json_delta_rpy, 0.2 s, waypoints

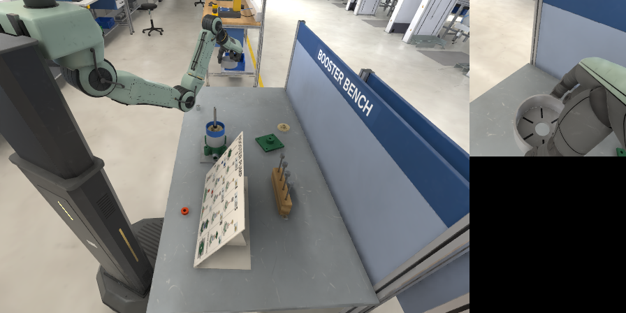R 791 -127 338, 30 29 -91, 69 -72 -1, 57, tips 19 4 149, 19 107 150, 8 54 76, -14 52 68. Base. Camera -355 -664 808, 68 28 -68, 42 -91 4

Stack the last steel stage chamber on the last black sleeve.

{"arm": {"position": {"x": -1.4, "y": -0.2, "z": 1.8}, "rotation": {"roll": 0.0, "pitch": -0.2, "yaw": 0.0}, "grip": 0.37, "thumb": {"thumb_x": 3.0, "thumb_y": 25.0, "thumb_z": -1.0}, "index": {"index_x": 2.0, "index_y": -25.7, "index_z": -1.0}, "middle": {"middle_x": 0.0, "middle_y": -0.8, "middle_z": 0.5}, "ring": {"ring_x": 0.0, "ring_y": 0.1, "ring_z": 0.0}}, "base": {"forward": -42.0, "left": 0.6, "turn_left": -1.6}}
